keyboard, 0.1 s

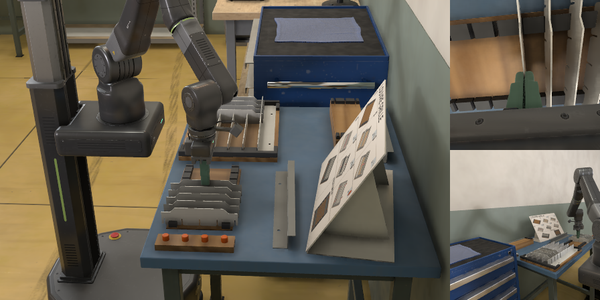R -73 800 1411, 1 100 0, -10 0 -100, 1. Base. Camera 853, -1 45 89, 100 3 0

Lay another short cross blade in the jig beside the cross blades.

> r5 j1 x1
